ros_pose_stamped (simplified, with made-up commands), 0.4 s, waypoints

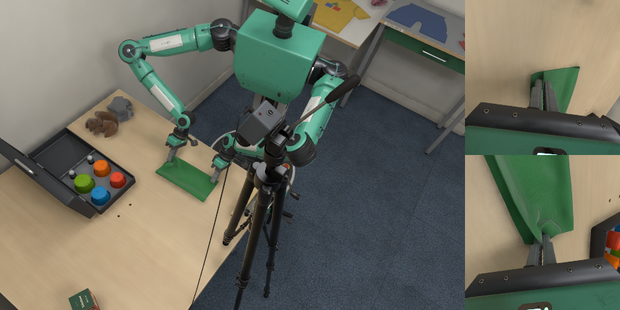R 490 -278 24, 53 -9 -84, 83 -14 54, 4. L 494 -48 24, 52 -12 -84, 83 -14 54, 4. Base. Camera 1292 260 1418, -56 -17 -81, -43 90 11
right_pose: {position: {x: 0.4898, y: -0.2782, z: 0.0245}, orientation: {x: 0.733, y: 0.620, z: 0.180, w: 0.216}}
right_gripper: {position: 0.0040}
left_pose: {position: {x: 0.4937, y: -0.0477, z: 0.0243}, orientation: {x: 0.737, y: 0.615, z: 0.168, w: 0.224}}
left_gripper: {position: 0.0040}
base: {forward: 0.0000, left: 0.0000, turn_left: 0.000}

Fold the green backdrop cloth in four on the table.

right_pose: {position: {x: 0.4896, y: -0.2787, z: 0.0265}, orientation: {x: 0.733, y: 0.620, z: 0.180, w: 0.216}}
right_gripper: {position: 0.0131}
left_pose: {position: {x: 0.4935, y: -0.0472, z: 0.0258}, orientation: {x: 0.737, y: 0.615, z: 0.168, w: 0.226}}
left_gripper: {position: 0.0137}
base: {forward: -0.0002, left: 0.0001, turn_left: -0.001}
